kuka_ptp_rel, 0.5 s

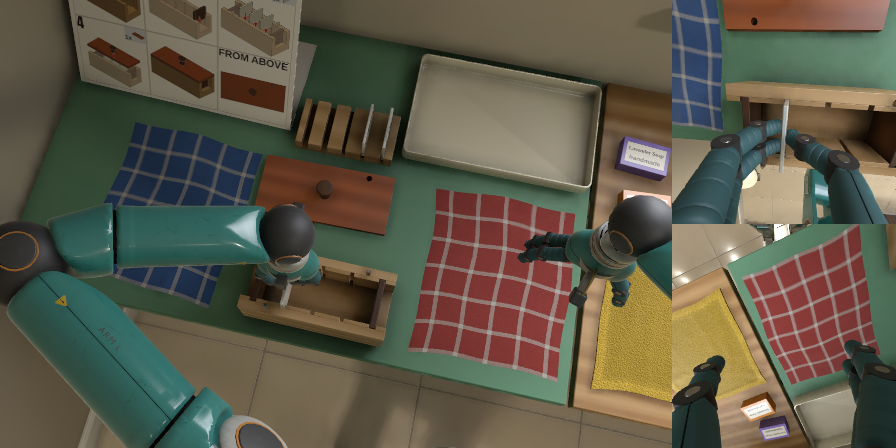R joints 105 34 -82 80 97 -84 -22, 506 -12 166, 0 0 -100, 0 100 0, 126, tips 0 -75 146, 12 74 147, -12 74 147. L joints 45 101 -45 136 -93 75 -20, 294 360 111, -3 6 -100, 31 -95 -6, 0, tips 0 8 145, 12 -8 146, -12 -9 146. Torso joints 464. Base. Camera 129 166 1121, 26 17 -95, 51 -86 -1

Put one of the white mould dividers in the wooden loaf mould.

R: PTP_REL {A1 0.01, A2 0.03, A3 0.01, A4 0.05, A5 0.00, A6 0.00, A7 0.02}
L: PTP_REL {A1 -2.12, A2 -2.91, A3 -1.84, A4 -1.09, A5 -4.64, A6 -1.09, A7 0.95}
L: SET_thumb({thumb_x 0.0, thumb_y 2.1, thumb_z 1.3})
L: SET_index({index_x 0.0, index_y -1.4, index_z 1.3})
